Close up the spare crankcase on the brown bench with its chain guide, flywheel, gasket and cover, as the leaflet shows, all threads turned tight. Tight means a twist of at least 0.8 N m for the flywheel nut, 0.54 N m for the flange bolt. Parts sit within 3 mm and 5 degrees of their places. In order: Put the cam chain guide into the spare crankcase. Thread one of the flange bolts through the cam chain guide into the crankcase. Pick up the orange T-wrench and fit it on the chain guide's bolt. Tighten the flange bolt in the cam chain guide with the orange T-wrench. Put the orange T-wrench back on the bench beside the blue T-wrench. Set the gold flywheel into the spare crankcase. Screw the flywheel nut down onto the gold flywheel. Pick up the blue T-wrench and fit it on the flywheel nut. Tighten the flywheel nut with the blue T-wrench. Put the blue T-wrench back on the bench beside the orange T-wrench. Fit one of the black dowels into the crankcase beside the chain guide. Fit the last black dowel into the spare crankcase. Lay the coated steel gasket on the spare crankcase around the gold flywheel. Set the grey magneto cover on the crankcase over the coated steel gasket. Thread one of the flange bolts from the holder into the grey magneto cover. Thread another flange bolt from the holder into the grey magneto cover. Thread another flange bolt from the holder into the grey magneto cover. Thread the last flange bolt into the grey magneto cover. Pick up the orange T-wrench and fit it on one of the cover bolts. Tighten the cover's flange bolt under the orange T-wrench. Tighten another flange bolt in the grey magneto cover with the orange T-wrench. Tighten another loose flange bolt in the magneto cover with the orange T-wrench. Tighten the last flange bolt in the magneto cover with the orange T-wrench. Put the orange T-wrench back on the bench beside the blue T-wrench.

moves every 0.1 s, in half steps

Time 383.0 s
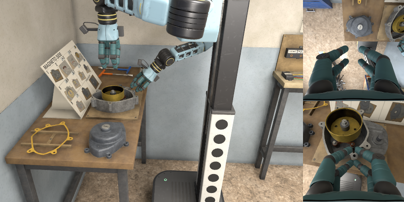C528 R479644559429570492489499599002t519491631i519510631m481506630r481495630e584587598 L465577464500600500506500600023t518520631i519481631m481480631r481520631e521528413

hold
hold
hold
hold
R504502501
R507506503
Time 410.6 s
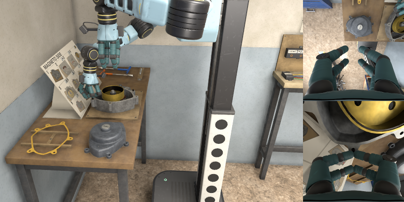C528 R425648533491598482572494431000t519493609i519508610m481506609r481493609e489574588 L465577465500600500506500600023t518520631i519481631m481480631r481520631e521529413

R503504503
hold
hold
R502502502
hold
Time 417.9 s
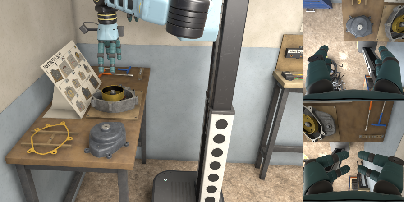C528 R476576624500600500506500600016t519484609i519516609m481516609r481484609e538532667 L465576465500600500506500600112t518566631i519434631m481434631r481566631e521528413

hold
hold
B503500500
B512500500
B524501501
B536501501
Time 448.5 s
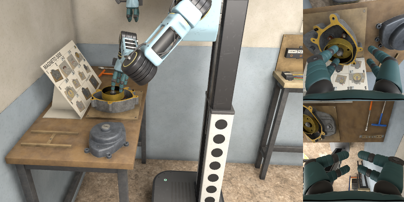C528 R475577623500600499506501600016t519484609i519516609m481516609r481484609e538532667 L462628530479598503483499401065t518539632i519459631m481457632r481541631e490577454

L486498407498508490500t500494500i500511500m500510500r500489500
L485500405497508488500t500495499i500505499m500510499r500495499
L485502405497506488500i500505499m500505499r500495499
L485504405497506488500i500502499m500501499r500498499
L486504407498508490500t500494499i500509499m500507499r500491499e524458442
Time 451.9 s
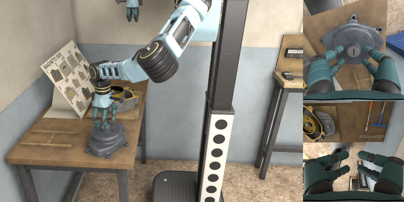C528 R475576623500600500506500600016t519484609i519516609m481516609r481484609e538532667 L454644477500600500468500405044t518530631i519470631m481470631r481530631e504562427

hold
L502508500
L502518500
L502526500
L502526498
L502522498
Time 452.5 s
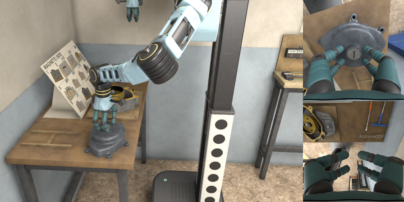C528 R475576623500600500506500600016t519484609i519516609m481516609r481484609e538532667 L454647477500600500469500405044t518530631i519470631m481470631r481530631e504563428

L502516500t500494500i500505500m500505500r500495500
L504510499
Lt500494500i500505500m500505500
Lt500494500i500505500m500505500r500495500
L502500500t500494500i500505500m500505500r500495500
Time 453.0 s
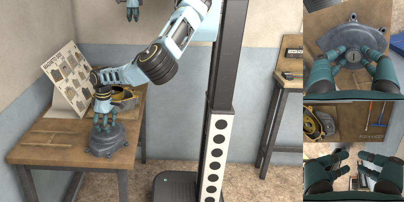C528 R475576623500600500506500600016t519484609i519516609m481516609r481484609e538532667 L454649477500600499468499405032t518523631i519475631m481475631r481525631e504564428

Lt500494500i500505500m500505500r500495500
Lt500499499i500505500m500505500r500495500
Lt500498499i500501500m500501500r500499500
Lt500488496i500515495m500516495r500485495
Lt500477491i500529486m500530486r500470486
Lt500471486i500538478m500539478r500460477
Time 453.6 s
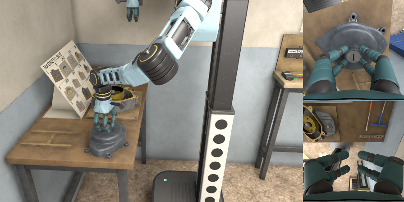C528 R475576623500600500506500600016t519484609i519516609m481516609r481484609e538532667 L454650477500600500468500405021t519518631i519481630m481480631r481521631e504564428

Lm500538477
Lt499476488i500535479
Lt498478489m500538478r500462478
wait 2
L501468506500502500500
L501436514500506500500
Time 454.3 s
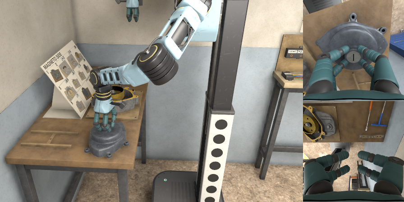C528 R475577623500600500506500600016t519484609i519516609m481516609r481484609e538532667 L454648477500600500468500405016t520515630i519483630m481480631r481520631e504564428

L499400535500520500500
L500382557500536500500
L502370584500550500500
L500378602500558500500e443494537
L498398615500564500500e432502554
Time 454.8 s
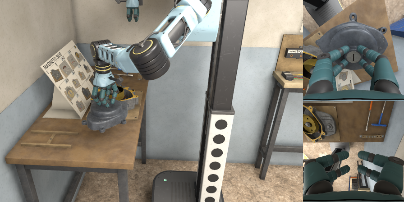C528 R475576623500600500506500600016t519484609i519516609m481516609r481484609e538532667 L453626492500600500442500419016t520515630i519483630m481480631r481520631e499561429

L498418621500568500500e427508569
L499436627500568500500e425510580
L499450629500568502500e427508589
L502464631500568502500e431506599
L502472631502568502500e439504603
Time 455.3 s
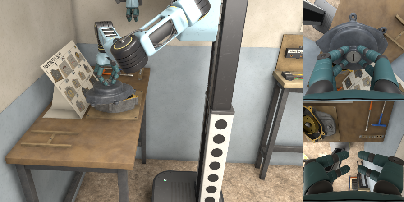C528 R475576623500600500506500600016t519484609i519516609m481516609r481484609e538532667 L452616519500600499410499457016t520515630i519483630m481480631r481520631e484563446

L502482631502566500500e446502610
L501492627502564500500i501534479m501538477r501462477e455500612
L503504616502558500500e466498606
L503512600502550502500e477498591
L503518571502536502500e488500568
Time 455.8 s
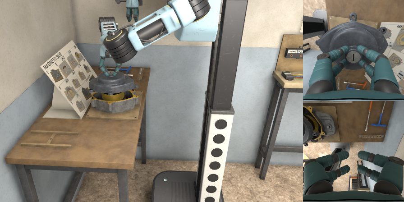C528 R475577624500600500506500600016t519484609i519516609m481516609r481484609e538532667 L452617544500600499400500499016t520515630i519483630m481480631r481520631e475563469

L502520547502522502500e496504546
L503514522t498479490i501534479m501538477r501462477e500504527
L502506510i501534479m501538477r501462477e501502514
Li501534479m501538477r501462477e499500506
Li501534479m501538477r501462477
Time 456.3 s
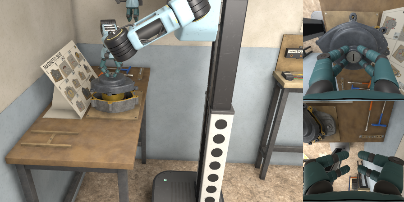C528 R475577623500600500506500600016t519484609i519516609m481516609r481484609e538532667 L452621549500600500400500506016t520515630i519483630m481480631r481520631e474564475

Li501534479m501538477r501462477
Li502534479m502538477r502462477
Li502534479m502538477r502462477
Li502534479m502538477r502462476
L503496495i502534479m502538477r502462476
L505506495i502534479m502538477r502462476
L505514493i502534479m502538477r502462477
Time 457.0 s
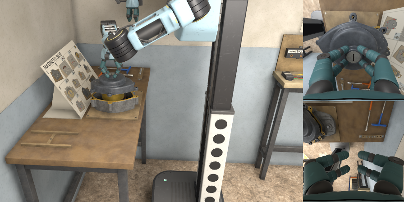C528 R475577623500600500506500600016t519484609i519516609m481516609r481484609e538532667 L452622549500600500400500506016t520515630i519483630m481480631r481520631e475565475

L505518493i502534479m502538477r502462477
L505514495i502534479m502538477r502462476
L503508497i502534479m502538477r502462476
L503502497i502534479m502538477r502462476
L503500497i502534479m502538477r502462476
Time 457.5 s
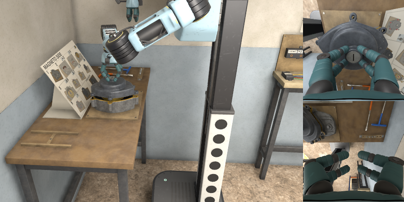C528 R475577623500600500506500600016t519484609i519516609m481516609r481484609e538532667 L452626548500600500400500506016t520515630i519483630m481480631r481520631e476566475

L503498497i502534480m502538477r502462477
Lt498480491i502534480m502538477r502462477
Li502534479m502538477r502462476
Li502534479m502538477r502461476
Li502534479m502538476r502461476
Li502534479m502538476r502461476
Li502534479m502538477r502461476
Li502534479m502538477r502461476
Li503534479m502538477r502461476
Li503534479m502538477r502461476
Li503534479m503538477r503461476
Li503534479m503538476r503461476
Li503534479m503538476r503461476
L503490495i503534479m503538476r503461476
Li503534479m503538476r503461476
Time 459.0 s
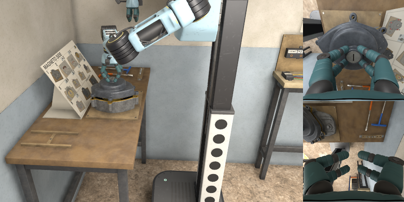C528 R475577623500600500506500600016t519484609i519516609m481516609r481484609e538532667 L452627548500600500400500506016t520516630i519483630m481480631r481520631e476566475

Li503534479m503538476r503461476
Li503534479m503538476r503461476
Li503534479m503538476r503461476
Lt497480491i503534479m503538476r503461476
L504492499i503534479m503538476r503461475
L502492500i503534479m503538476r503461475
L502494502t498480491i503534479m503538476r503461475
L502496502i503534479m503539476r503461475
L502496500i503534479m503539476r503461475
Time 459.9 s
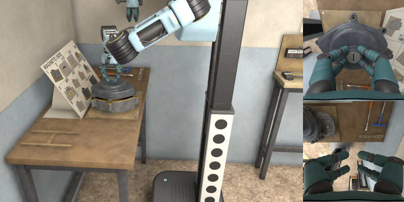C528 R475577623500600500506500600016t519484609i519516609m481516609r481484609e538532667 L452627548500600500400500506017t519516630i519483630m481480631r481520631e476566475

L503498497i503534479m503539476r503461475
L503498497i503534479m503539476r503461475
L503498497i503534479m503539476r503461475
L503498497i503534479m503539476r503461475
Li503534479m503539476r503461475
